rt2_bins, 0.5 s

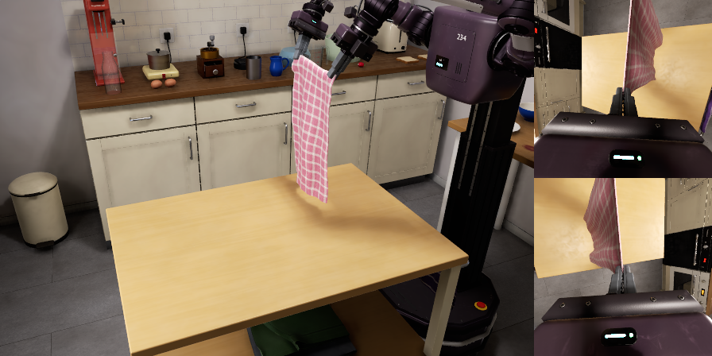R 632 -110 1263, 44 24 -87, 89 0 45, 2. L 633 106 1262, 44 -25 -86, -89 0 -45, 2. Base. Camera 1258 1172 1597, -33 -82 -47, -93 38 0

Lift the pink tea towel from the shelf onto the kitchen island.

0 128 128 128 128 128 128 255 128 128 128 128 128 128 255 128 128 128
